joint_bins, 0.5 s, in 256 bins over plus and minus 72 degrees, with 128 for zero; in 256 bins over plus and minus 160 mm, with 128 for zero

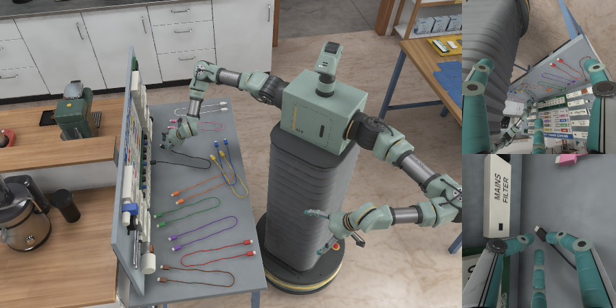R joints -24 85 -26 99 42 -74 -27, 254 -718 53, 10 -70 -71, -11 70 -70, 24, tips 0 -17 147, 19 10 146, -18 10 146. L joints 95 71 -96 122 -88 77 52, 383 229 286, -2 -53 -85, 88 39 -27, 142, tips 0 82 147, 71 -41 147, -71 -41 147. Torso joints 481. Base. Camera 1120 437 1491, -51 -43 -74, -61 79 -4

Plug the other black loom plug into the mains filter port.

135 121 129 118 129 130 117 58 128 123 128 130 130 128 125 130 128 128 128 128 128 128 128 128 255 128 128 128 128 128 128 128 128 128 128 128 128 128
